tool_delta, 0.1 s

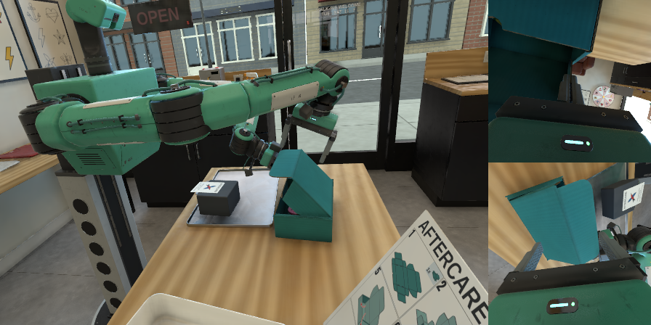R 134 293 760, -30 93 20, -86 -35 37, 107. L 137 402 886, 86 46 -23, 24 3 97, 2. Base. Camera 525, -4 38 92, 99 11 0

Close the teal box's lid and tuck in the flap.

R490500515489512488500 L500501500500500500498 B500500500
